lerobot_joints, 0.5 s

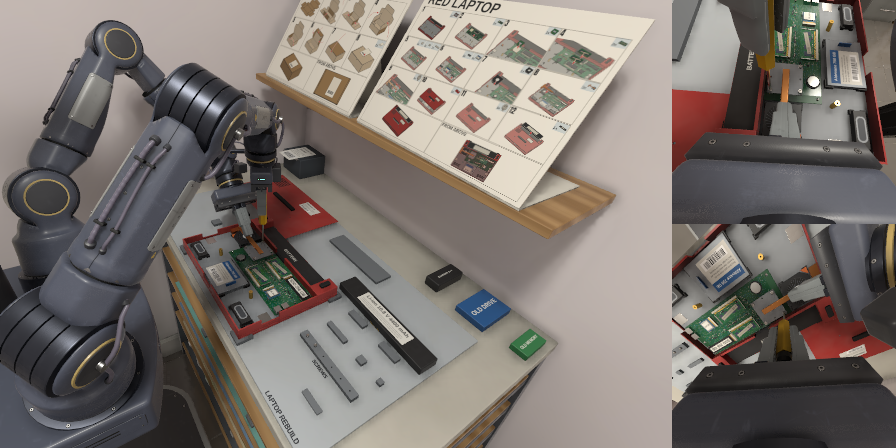R joints -30 49 12 75 -26 71 -104, 471 72 138, 0 0 -100, 42 91 0, 16. L joints 11 37 2 106 34 47 -125, 449 113 49, 0 -71 -70, -100 -1 0, 0. Torso joints 458. Base. Camera 134 -632 620, 53 64 -55, 81 -58 10
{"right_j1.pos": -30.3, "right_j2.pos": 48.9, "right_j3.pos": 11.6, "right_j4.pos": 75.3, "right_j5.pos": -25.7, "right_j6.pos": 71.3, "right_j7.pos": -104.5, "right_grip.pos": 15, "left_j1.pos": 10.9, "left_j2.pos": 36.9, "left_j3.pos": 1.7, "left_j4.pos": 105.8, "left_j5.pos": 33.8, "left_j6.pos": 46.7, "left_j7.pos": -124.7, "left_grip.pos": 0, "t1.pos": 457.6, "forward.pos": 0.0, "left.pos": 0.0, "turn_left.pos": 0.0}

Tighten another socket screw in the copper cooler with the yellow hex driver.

{"right_j1.pos": -39.6, "right_j2.pos": 49.0, "right_j3.pos": -4.4, "right_j4.pos": 74.9, "right_j5.pos": -13.7, "right_j6.pos": 68.8, "right_j7.pos": -44.4, "right_grip.pos": 0, "left_j1.pos": 10.9, "left_j2.pos": 37.2, "left_j3.pos": 1.7, "left_j4.pos": 105.8, "left_j5.pos": 33.7, "left_j6.pos": 46.3, "left_j7.pos": -124.7, "left_grip.pos": 0, "t1.pos": 457.7, "forward.pos": 0.0, "left.pos": -0.1, "turn_left.pos": 0.0}
